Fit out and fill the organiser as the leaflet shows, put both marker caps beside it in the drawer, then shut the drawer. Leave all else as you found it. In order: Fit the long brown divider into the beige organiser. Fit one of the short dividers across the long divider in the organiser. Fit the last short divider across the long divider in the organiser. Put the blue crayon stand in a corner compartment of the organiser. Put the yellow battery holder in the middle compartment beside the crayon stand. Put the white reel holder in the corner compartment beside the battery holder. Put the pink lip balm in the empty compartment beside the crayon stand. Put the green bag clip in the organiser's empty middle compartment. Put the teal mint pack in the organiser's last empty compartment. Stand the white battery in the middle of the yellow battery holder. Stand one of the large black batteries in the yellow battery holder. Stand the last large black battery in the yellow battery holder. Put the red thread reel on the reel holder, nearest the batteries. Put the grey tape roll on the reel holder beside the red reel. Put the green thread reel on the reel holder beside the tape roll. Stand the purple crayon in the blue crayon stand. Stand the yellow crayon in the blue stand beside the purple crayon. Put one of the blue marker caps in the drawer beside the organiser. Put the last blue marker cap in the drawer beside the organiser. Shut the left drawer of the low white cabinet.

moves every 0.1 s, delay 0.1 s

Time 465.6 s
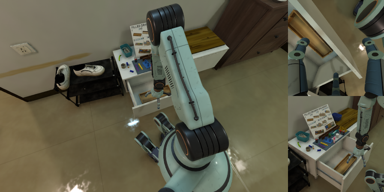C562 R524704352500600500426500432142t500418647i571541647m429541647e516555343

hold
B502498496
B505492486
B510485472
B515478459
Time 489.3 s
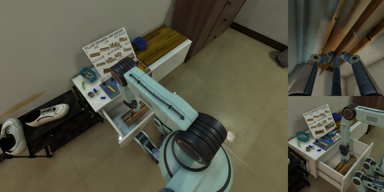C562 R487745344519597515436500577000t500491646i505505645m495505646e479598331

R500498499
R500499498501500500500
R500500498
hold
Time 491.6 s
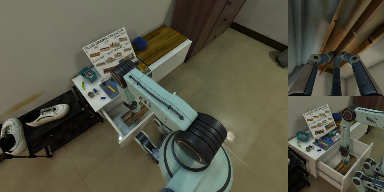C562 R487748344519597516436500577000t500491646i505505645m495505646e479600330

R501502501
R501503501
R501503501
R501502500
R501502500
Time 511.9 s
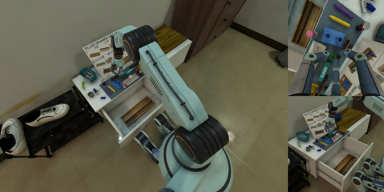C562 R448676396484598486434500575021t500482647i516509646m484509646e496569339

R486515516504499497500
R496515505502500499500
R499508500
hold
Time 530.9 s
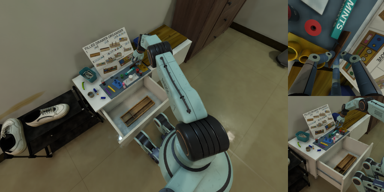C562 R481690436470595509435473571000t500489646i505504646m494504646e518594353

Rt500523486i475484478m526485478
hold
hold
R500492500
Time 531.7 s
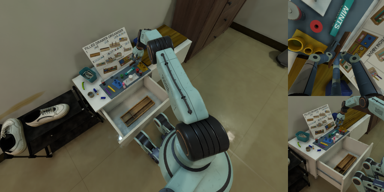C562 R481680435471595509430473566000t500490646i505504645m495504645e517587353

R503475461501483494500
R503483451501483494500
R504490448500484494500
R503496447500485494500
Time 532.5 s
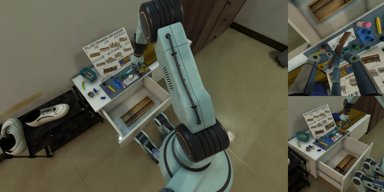C562 R484669395484599502405485527000t500490646i505504645m495504645e511547336

R504506448498484495500
R504511450498483495500
R503516451498483495500
R503525454497482495500
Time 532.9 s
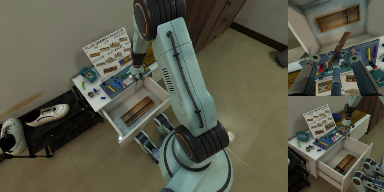C562 R486672372492600497400492503000t500490646i505504645m495504645e509539328

R503532461497481495500
R502540471497481496500
R501547480497482496500
R500551490497484497500
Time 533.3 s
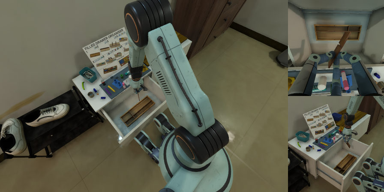C562 R487688357500600492403498475000t500490646i505504645m495504645e502544329

R500552496497485497500
R499551499497486497500
R499553500497486498500
R500552500497486499500
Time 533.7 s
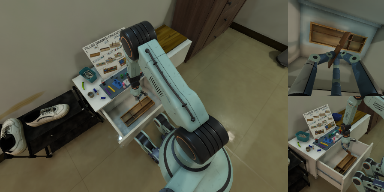C562 R487711355507599487412501453000t500490646i505504645m495504645e495564336

R500552500497487498500
R500551500498487498500
R499546500498488499500
R500536500498492500500
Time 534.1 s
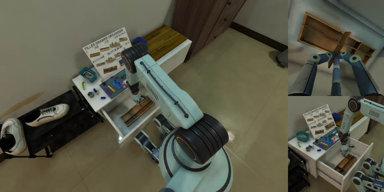C562 R487734355513598484423500436000t500490646i505504645m495504645e492587340

R500523500500497500500
R500510500
R500503500
hold
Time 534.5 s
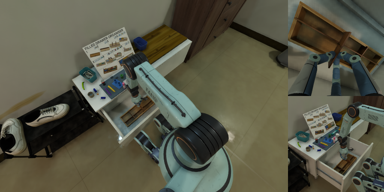C562 R487742355514598484426500433000t500490646i505504645m495504645e491599340

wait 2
R500501500499500500500
R500503500498501501500
R501505500497501502500
R501505500497501502500
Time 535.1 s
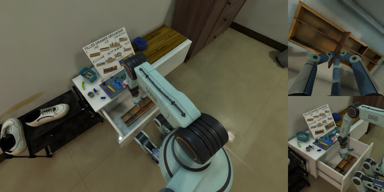C562 R487743355513598483426499433000t500490646i505504645m495504645e492600341

R501504500
R500502500499500501500
hold
hold
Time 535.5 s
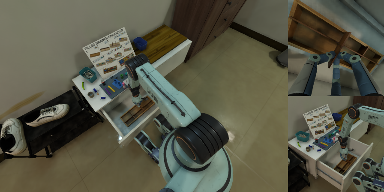C562 R487745355511597480425495434000t500490646i505504645m495504645e493602342

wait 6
R501501499
R501502499
R500504500
R500504500
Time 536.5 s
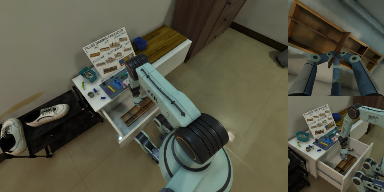C562 R488745355511597480425495434000t500490646i505504645m495504645e493602342

R500504500
R500503500
R500503500
R500503500
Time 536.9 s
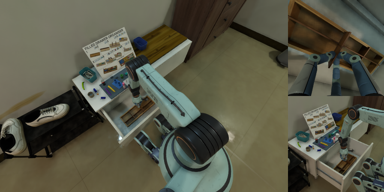C562 R488747355511597479425495434000t500490646i505504645m495504645e493604342

hold
hold
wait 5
R500501500
R500502500
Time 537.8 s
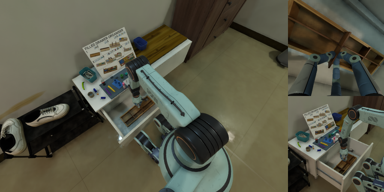C562 R487748355511597480425495434000t500490646i505504645m495504645e493605341

R500503500
R500503500
R500502500
hold
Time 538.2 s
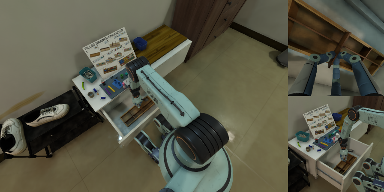C562 R487749355511597480425495434000t500490646i505504645m495504645e493606341

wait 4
R500501500
R499502500
R499503500
R500503500
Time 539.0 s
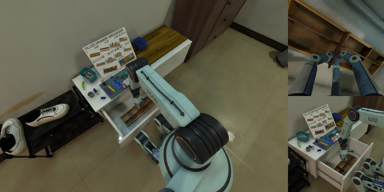C562 R487749355511597480425495434000t500490646i505504645m495504645e493607341

R500502500
R500502500
R500503500
R500504500501500500500
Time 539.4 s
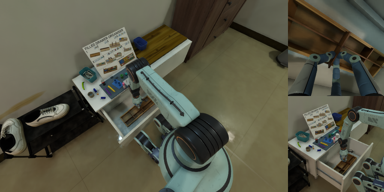C562 R487750355511597480425495434000t500490646i505504645m495504645e493608341

R500504500502500501500
R500504499
R501505500501500501500
R501505500501500501500
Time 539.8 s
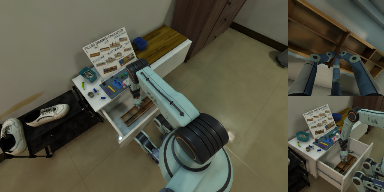C562 R487752355510598481425495434000t500490646i505504645m495504645e493609341

R500505499502500501500
R500505499502500501500
R501503499501500501500
R500500500500500500500
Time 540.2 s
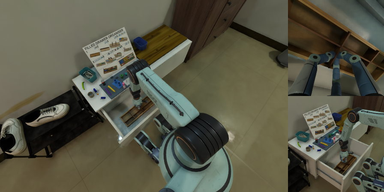C562 R488754354509598483425496434000t500490646i505504645m495504645e493610341

hold
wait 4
R500500500t500520488i477486481m523486481
R500499500t500509495i489493493m511493493
Rt500499500i501500500m499500500
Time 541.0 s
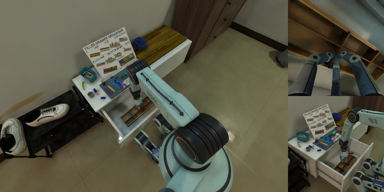C562 R488754354509598483425496434000t500490646i505504645m495504645e493610341

Rt500498500i502501500m498501500
Rt500498500i502501500m498501500
Rt500499499
hold
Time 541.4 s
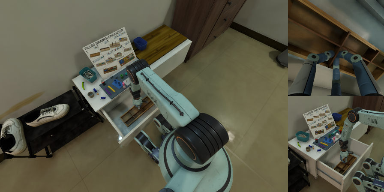C562 R488754354509598483425496434006t500486647i508506646m492506646e493610341

hold
R500491500t500495500i507504500m494503500
R500480500t500493500i509504500m491504500
R500466500500499501500t500495501m492504501
R501454500500497501500i505502501
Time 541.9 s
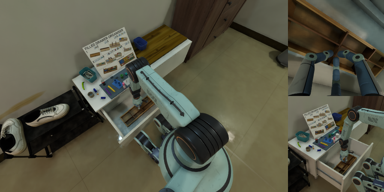C562 R487750354509598484425496434015t500482646i512508646m488508645e493605341

R501446500501497501500m497501501
R500446500501497501500
R500445500500497501500
R500445500500497501500
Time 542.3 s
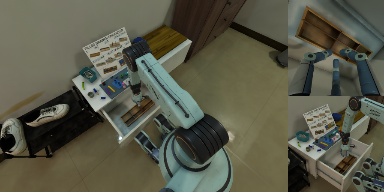C562 R488728354507599486428495430024t500480647i517510647m483510647e493583341

R500445500500497501500
R500444501500497501500
R497446503500496501500
R493448505500496502500
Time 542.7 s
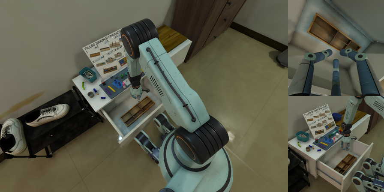C562 R488703355505599488432495427024t500480647i517510647m482510647e497560335

R485450510501496502500
R477455516501496501500
R467465522501496501500
R461476526501496502500
